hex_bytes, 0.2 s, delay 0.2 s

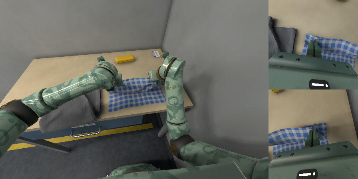R 118 409 397, -8 83 56, 99 -2 17, 2. L -115 406 359, -8 82 56, 99 0 15, 2. Base. Head -6 52. Camera 1317, 0 79 62, 100 0 0

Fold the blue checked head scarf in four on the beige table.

7707FB80B7E98FC79EFFF75E80280080690D804FFF800800800800800
